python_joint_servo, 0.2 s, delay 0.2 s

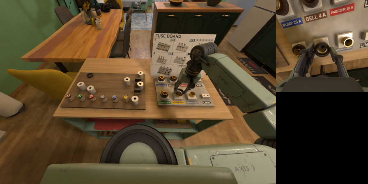R joints 94 95 -78 115 -80 98 -144, 578 -253 88, 0 0 -100, -22 -97 0, 48. Torso joints 597. Base. Head 1 53. Camera 230 1 538, 60 1 -80, 1 -100 0
arm.servo_j([1.634, 1.660, -1.363, 2.013, -1.399, 1.718, -2.517])
arm.gripper.move(0.048)
torso.move(0.597)
base.move(0.000, 0.000, 0.000)
head.move(0.014, 0.932)

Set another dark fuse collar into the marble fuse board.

arm.servo_j([1.636, 1.649, -1.378, 2.016, -1.415, 1.709, -2.518])
arm.gripper.move(0.041)
